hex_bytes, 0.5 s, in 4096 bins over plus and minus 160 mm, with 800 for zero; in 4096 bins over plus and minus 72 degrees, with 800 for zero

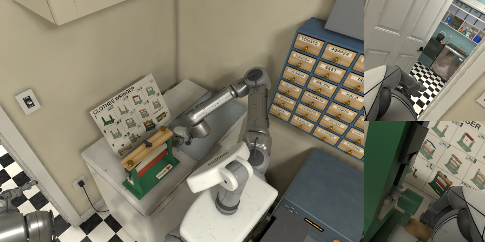R -28 1084 839, -18 98 -4, -76 -12 64, 15, tips 17 38 133, 26 70 137, 6 68 136, -11 46 60. L -546 748 416, 1 44 90, 100 -7 3, 104, tips 9 10 133, 25 -112 135, 6 -113 135, -11 -113 131. Base. Camera 1124, 1 73 68, 100 -1 0

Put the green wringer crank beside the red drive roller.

80A79E80E8057F9805F6C80080080080081080380080C8008008008007FF8027FC800800800000800800800800800800800800800800800800800800800
